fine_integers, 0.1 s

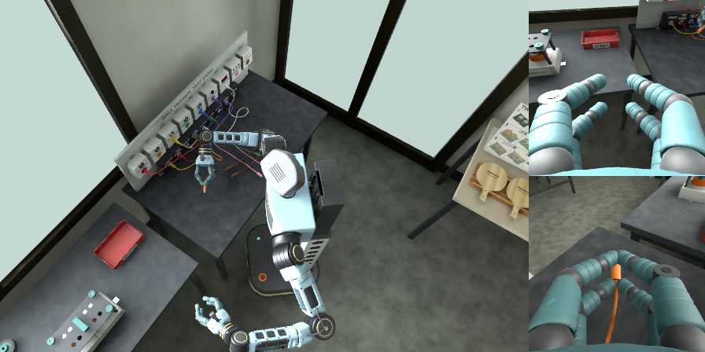R 396 -214 152, 10 91 -41, 99 -11 0, 0, tips 19 -4 130, 19 5 131, -19 7 131, -19 -9 131. L 403 357 254, 58 -70 -42, -77 -64 0, 21, tips 19 19 131, 19 -19 131, -19 -19 131, -19 19 131. Base. Camera 232 569 1731, -7 -45 -89, -99 10 3
39632,-21402,15238,-16130,-14403,-10400,0,1856,-410,12996,1857,541,13083,-1857,673,13070,-1857,-935,13080,40280,35707,25431,21029,-9838,13448,2137,1857,1870,13128,1857,-1887,13113,-1857,-1906,13102,-1857,1883,13102,0,0,0

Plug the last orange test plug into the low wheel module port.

41231,-22035,16187,-18754,-13619,-10724,0,1856,1663,11731,1857,-2694,10816,-1857,-2474,10907,-1857,2328,10917,40332,35722,25403,21031,-9833,13444,2181,1857,1890,13134,1857,-1922,13123,-1857,-1940,13111,-1857,1917,13112,1,2,1
